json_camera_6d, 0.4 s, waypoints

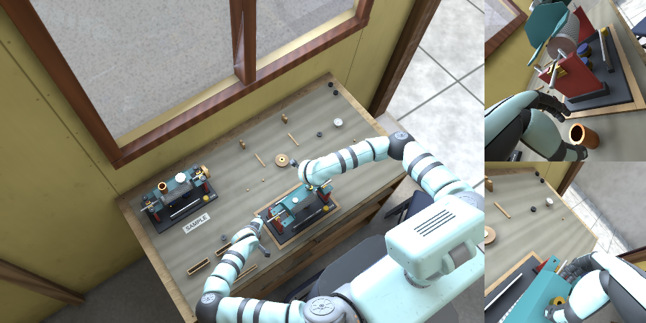R 252 85 1522, -21 54 81, 81 -36 46, 40, tips 13 12 104, 20 64 105, 6 65 105. L 56 257 1581, 2 44 90, -31 86 -41, 47, tips 13 -10 104, 20 -69 105, 5 -69 105. Base. Camera 1609, -3 -44 -90
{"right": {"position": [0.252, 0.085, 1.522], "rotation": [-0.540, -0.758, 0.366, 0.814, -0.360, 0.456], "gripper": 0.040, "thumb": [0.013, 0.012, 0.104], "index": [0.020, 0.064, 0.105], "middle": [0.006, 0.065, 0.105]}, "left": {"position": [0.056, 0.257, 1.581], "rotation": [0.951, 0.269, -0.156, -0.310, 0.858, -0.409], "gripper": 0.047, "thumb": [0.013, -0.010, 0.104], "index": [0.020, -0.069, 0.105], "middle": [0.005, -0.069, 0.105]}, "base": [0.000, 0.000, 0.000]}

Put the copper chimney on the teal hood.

{"right": {"position": [0.254, 0.085, 1.524], "rotation": [-0.483, -0.824, 0.294, 0.841, -0.343, 0.419], "gripper": 0.026, "thumb": [0.013, 0.025, 0.102], "index": [0.019, 0.058, 0.104], "middle": [0.005, 0.057, 0.103]}, "left": {"position": [0.056, 0.257, 1.581], "rotation": [0.950, 0.269, -0.155, -0.310, 0.858, -0.410], "gripper": 0.047, "thumb": [0.013, -0.009, 0.104], "index": [0.020, -0.069, 0.105], "middle": [0.005, -0.069, 0.105]}, "base": [0.000, 0.000, 0.000]}
